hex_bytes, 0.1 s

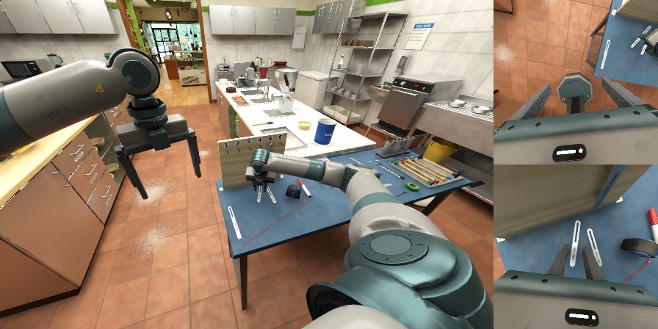R 71 628 637, 6 94 34, 98 0 -18, 36. L -196 306 336, 0 100 0, 81 0 58, 128. Base. Camera 679, 0 60 80, 100 0 0

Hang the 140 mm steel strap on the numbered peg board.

7F37FD8538017F87FFB7F800800800800800800000800800800
